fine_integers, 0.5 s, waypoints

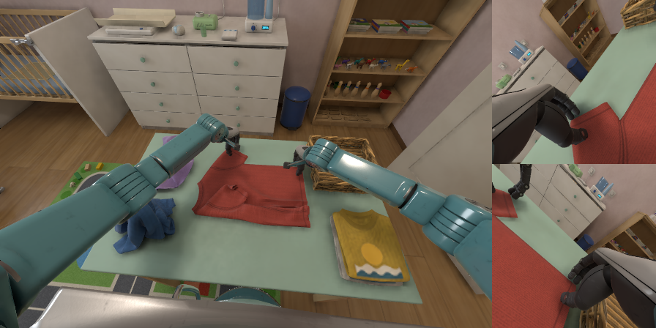R 574 -150 808, 0 0 -100, 100 0 0, 28, tips 15 25 124, 21 68 125, 4 68 125. L 648 106 807, 0 0 -100, -96 27 0, 30, tips 15 -24 124, 21 -69 126, 4 -69 125. Base. Camera 136 6 1375, 61 5 -79, 9 -100 0
57371,-14966,80761,-22255,-22144,-10,2783,1480,2521,12448,2126,6815,12531,442,6792,12536,64793,10587,80664,-18979,24955,12,3004,1526,-2427,12420,2097,-6937,12551,375,-6925,12528,0,0,0

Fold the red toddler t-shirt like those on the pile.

57377,-14938,79521,-22252,-22157,-26,2674,1564,2624,12447,2129,6807,12533,441,6784,12539,64810,10557,79518,-19002,24934,-5,2999,1462,-2425,12404,2095,-6974,12509,378,-6927,12487,-3,0,0
